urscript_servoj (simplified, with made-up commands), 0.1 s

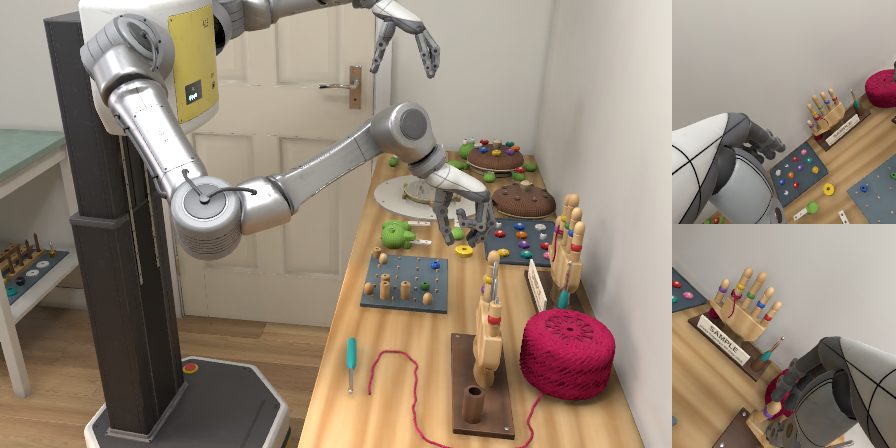R joints 40 44 -35 105 37 -77 35, 713 -250 223, 4 -4 -100, 98 22 3, 21, tips 15 32 134, 26 69 135, 7 69 136, -11 44 71. L joints 85 54 -61 135 67 -99 95, 556 85 440, 0 0 -100, -100 0 0, 104, tips 9 10 133, 25 -112 135, 6 -113 135, -11 -113 131. Torso joints 816. Base. Camera 720 -1289 731, -20 88 -43, 98 22 0
right: servoj([0.7021, 0.7716, -0.6061, 1.8315, 0.6415, -1.3381, 0.6170])
right: rq_move(202)
right: set_thumb([0.015, 0.032, 0.134])
right: set_index([0.026, 0.069, 0.135])
right: set_middle([0.007, 0.069, 0.136])
right: set_ring([-0.011, 0.044, 0.071])
left: servoj([1.4882, 0.9474, -1.0570, 2.3562, 1.1654, -1.7315, 1.6570])
left: rq_move(0)
left: set_thumb([0.009, 0.010, 0.133])
left: set_index([0.025, -0.112, 0.135])
left: set_middle([0.006, -0.113, 0.135])
left: set_ring([-0.011, -0.113, 0.131])
set_torso([0.816])
set_base([0.000, 0.000, 0.0000])

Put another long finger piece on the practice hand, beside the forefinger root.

right: servoj([0.6481, 0.7247, -0.6701, 1.9216, 0.5163, -1.3988, 0.7045])
right: set_thumb([0.016, 0.032, 0.135])
right: set_ring([-0.011, 0.043, 0.071])
left: servoj([1.4878, 0.9472, -1.0575, 2.3561, 1.1642, -1.7312, 1.6570])
set_base([0.000, 0.000, -0.0001])
